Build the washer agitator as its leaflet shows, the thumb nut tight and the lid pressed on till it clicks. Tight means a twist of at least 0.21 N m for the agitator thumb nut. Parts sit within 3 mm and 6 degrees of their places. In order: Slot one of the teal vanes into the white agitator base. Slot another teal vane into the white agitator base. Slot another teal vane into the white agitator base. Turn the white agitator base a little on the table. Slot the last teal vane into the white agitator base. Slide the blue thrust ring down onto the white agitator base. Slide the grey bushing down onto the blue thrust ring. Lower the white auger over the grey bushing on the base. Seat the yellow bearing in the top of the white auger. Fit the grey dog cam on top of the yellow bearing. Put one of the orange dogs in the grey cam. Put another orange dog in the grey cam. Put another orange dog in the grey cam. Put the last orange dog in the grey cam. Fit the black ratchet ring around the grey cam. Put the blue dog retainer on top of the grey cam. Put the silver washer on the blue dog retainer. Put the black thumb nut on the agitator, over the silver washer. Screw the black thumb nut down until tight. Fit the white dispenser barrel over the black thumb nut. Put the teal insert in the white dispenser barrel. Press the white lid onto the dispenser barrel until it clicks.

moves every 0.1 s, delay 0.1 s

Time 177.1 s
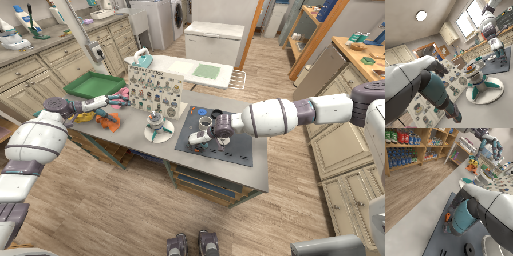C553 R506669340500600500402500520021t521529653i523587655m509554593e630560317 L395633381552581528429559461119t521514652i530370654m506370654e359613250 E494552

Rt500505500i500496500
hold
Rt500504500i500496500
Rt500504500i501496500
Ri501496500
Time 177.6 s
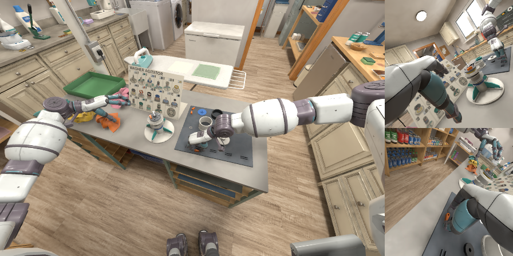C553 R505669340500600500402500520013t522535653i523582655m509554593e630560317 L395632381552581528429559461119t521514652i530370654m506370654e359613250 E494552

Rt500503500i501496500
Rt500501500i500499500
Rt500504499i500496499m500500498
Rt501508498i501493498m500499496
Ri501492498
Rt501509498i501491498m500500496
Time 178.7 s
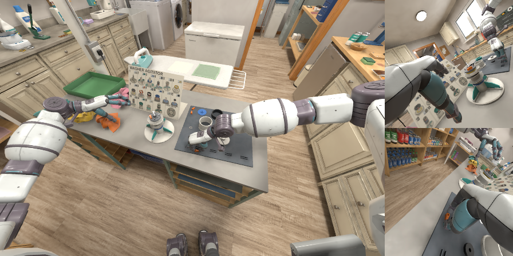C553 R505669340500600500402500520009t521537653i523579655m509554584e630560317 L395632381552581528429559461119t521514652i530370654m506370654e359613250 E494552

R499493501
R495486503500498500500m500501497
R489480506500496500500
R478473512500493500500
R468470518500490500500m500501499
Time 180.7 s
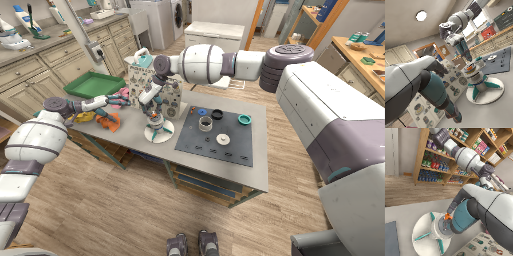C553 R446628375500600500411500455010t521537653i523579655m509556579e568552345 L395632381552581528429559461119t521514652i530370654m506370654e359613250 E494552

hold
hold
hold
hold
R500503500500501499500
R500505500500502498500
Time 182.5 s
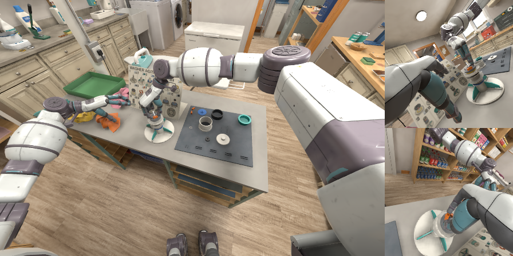C553 R446633375503600500409503459010t521537653i523579655m509556579e567553346 L395632382552581528429559461119t521514652i530370654m506370654e359613251 E494552

hold
R500500499
hold
hold
hold
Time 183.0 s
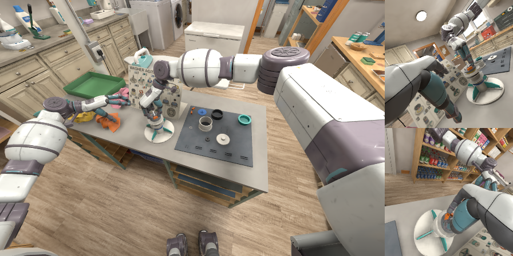C553 R446633375503600500409503459010t521537653i523579655m509556579e567553346 L395632382552581528429559461119t521514652i530370654m506370654e359613251 E494552

R500502500
R500504500
R500505500e499499500
R500504500
hold
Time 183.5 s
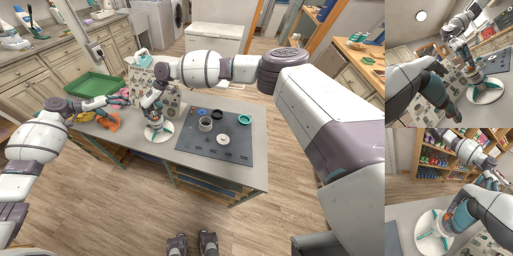C553 R446635375503600500409503459010t521537653i523579655m509556579e566553346 L395632382552581528429559461119t521514652i530370654m506370654e359613251 E494552

hold
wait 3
Rt501505499i501496499
Rt499500500i500499500
Rt500499500i500501500
Rt500499500
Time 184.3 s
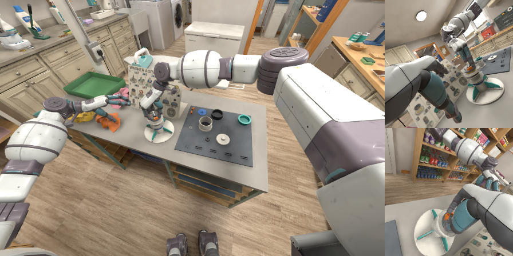C553 R446635375503600500409503459012t521535653i523580655m509556579e566553346 L395632382552581528429559461119t521514652i530370654m506370654e359613251 E494552

Ri500501500
Rt501499500i500501500
Rt500497500i499503500
hold
Rm500499504
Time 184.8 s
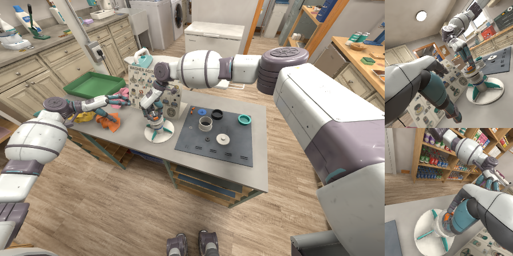C553 R446635375503600500409503459016t521533653i523583655m509556579e566553346 L395632382552581528429559461119t521514652i530370654m506370654e359613251 E494552

Rm500499508
Rm500499509
Rm500500503
Rm500500502
Rm500500501
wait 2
R500498500
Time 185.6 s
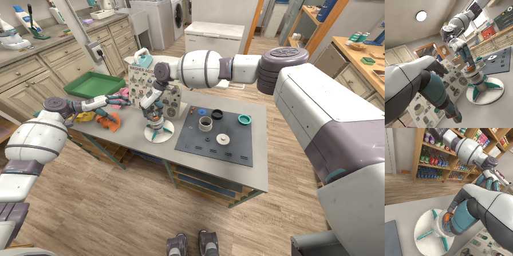C553 R446635375503600500409503459017t521532653i523584655m509554588e566553346 L395632382552581528429559461119t521514652i530370654m506370654e359613251 E494552

R500494500
R501487501m500500502
R501480501m500500503
R506476506500502500500
R515477513500505500500m500500503e515485499
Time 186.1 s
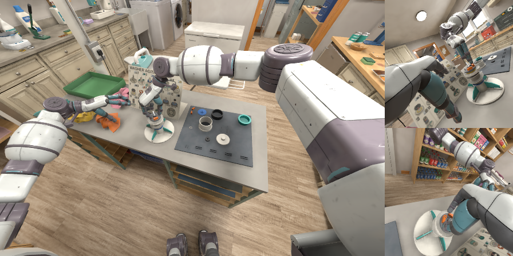C553 R447627376503600500408503460017t521532653i523584655m509554591e569549346 L395632382552581528429559461119t521514652i530370654m506370654e359613251 E494552

R528485523500508500500t500501500i500499500e523488497
R540495533500510501500e530495495
R547503539499512501500e533502493
R551508541499512501500e532506492
R551509541500511501500t500501500i500499500e530506492
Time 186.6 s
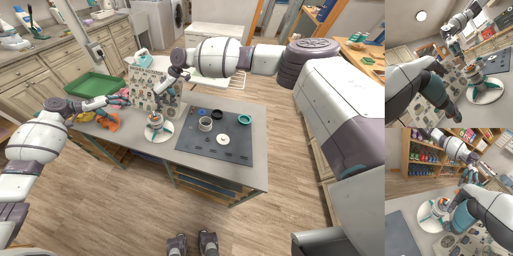C553 R467625393502600499403502478015t521533653i523583655m509554593e583547343 L395633381552581528429559461119t521514652i530370654m506370654e359613250 E494552

R551511540501510501500e526507492
R549518539501510500500t500502500i500498500e520511493
R545523540501511500500t500501500i500499500e514514494
R537533536500512500500i500499500e507519496
R528540531501511500500e501522497
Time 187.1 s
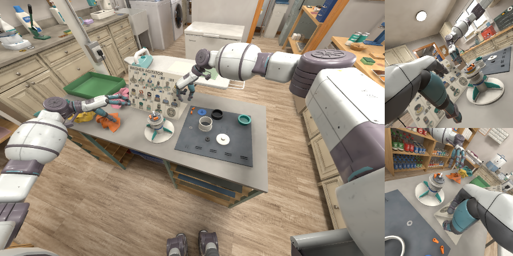C553 R492635413500600499400500497013t521534653i523582655m509554593e592554339 L395633381552581528429559461119t521514652i530370654m506370654e359613251 E494552

R518541523501508500500e496522498
R510537514501505500500e493520498
R504529506e494515499
R500517501
R499509499
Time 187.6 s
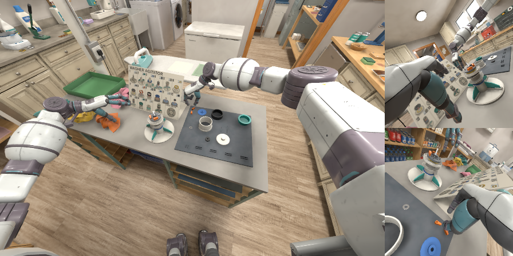C553 R497652420500600499400500505013t521534653i523582655m509554593e590563339 L395632381552581528429559461119t521514652i530370654m506370654e359613250 E494552

hold
hold
hold
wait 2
R500505500
R500512500
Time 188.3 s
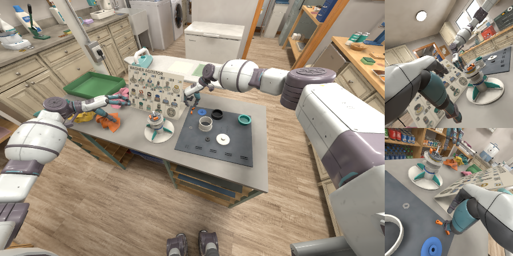C553 R497653420500600500400500505013t521534653i523582655m509554593e590564339 L395632381552581528429559461119t521514652i530370654m506370654e359613251 E494552

R500522500500499500500
R501527500500498500500
R501529500e490516499
R500525500e491512499
R500517500
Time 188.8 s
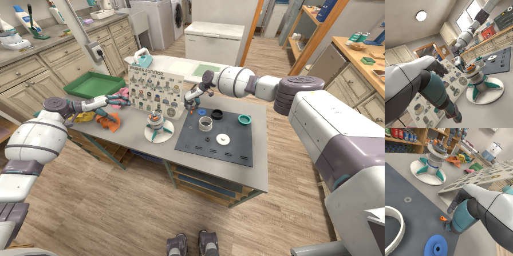C553 R498665420500600500400500504013t521534653i523582655m509554593e585572338 L395632381552581528429559461119t521514652i530370654m506370654e359613250 E494552

R500511500
R500506500
hold
hold
Rt500503500i501496500
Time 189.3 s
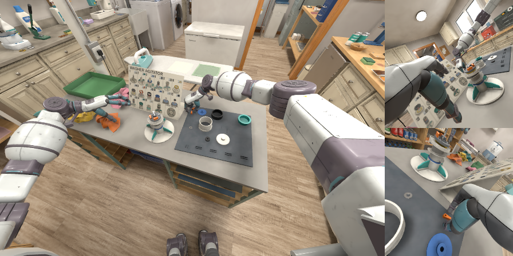C553 R498669420500600500400500504013t521534653i523581655m509554593e584574338 L395633382552581528429559461119t521514652i530370654m506370654e359613251 E494552

Rt500505500i501495500
Rt500505500i501494500
Rt500505500i501494500
Rt500504500i501494500
Rt500504500i501494500
Rt500504500i501493500
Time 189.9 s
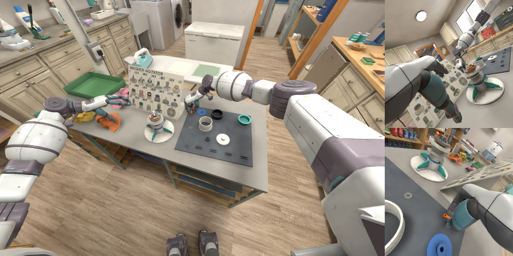C553 R497669420500600500400500504002t522542653i524574655m509554593e584574338 L395633382552581528429559461119t521514652i530370654m506370654e359613251 E494552

Rt499505500i500493500
Rt499505500i500493499
Rt500502499i500495498
Rt501505498i501493497m500500498
R500501500t502509497i502490496m500499496
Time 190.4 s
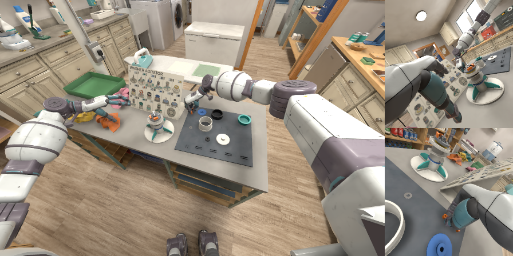C553 R498669420500600500400500504000t521544654i524570656m509554593e584574338 L395633382552581528429559461119t521514652i530370654m506370654e359613251 E494552

Rt502510497i502490497
Ri502490497m500500496
Rt501509497i501491497m500500496
Rt501508498i501492498m500500496
Rt501504499i501495499m500500496
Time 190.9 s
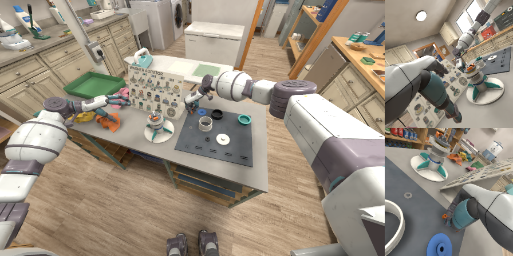C553 R497669420500600500400500504000t521545653i525569655m509554586e584574338 L395632382552581528429559461119t521514652i530370654m506370654e359613251 E494552

R500499500
R500497500m500501498
R500491497i500495498
R501485493
R502485487500501500500
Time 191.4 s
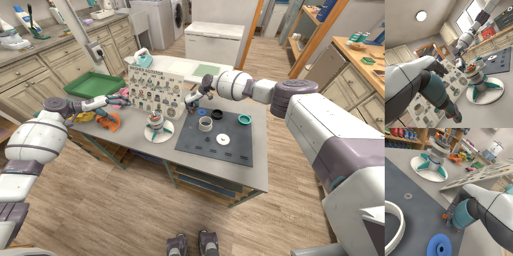C553 R497667419500600500400500504000t521544653i525569656m509555583e587572337 L395632381552581528429559461119t521514652i530370654m506370654e359613250 E494552

R502491482
R501500483500501501500e516494496
R500509488t502506498i501494498m500500501
R500512493499501500500t502505499i501495499
R500512497
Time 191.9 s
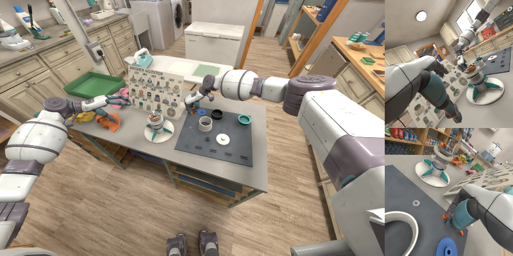C553 R498666412500600500400500505000t521544653i524569655m509555583e593570336 L395632382552581528429559461119t521514652i530370654m506370654e359613251 E494552

R500507500
R500506500t501505499
R501505500
hold
hold
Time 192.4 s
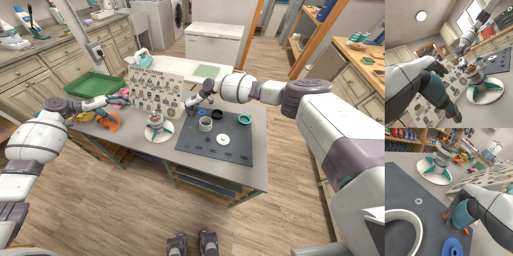C553 R498669411500600500400500506000t522544653i525569656m509555583e593572336 L395632382552581528429559461119t521514652i530370654m506370654e359613251 E494552

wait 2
Rt500504499i500496499
Rt500501500i500499500
R500500500t500499500i500501500
hold
Rt500499500i500501500
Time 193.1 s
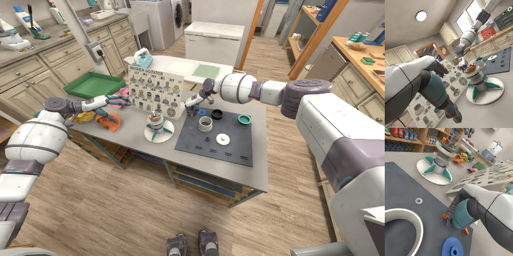C553 R498669411500600500400500506000t521543654i524570656m509555583e593572336 L395633382552581528429559461119t521514652i530370654m506370654e359613251 E494552

Ri500501500
Rt501497500i500504500
Rt501493499i499510499m500500503
Rt500491500i498515499m500500506
Rt500490500i498513499m500500507
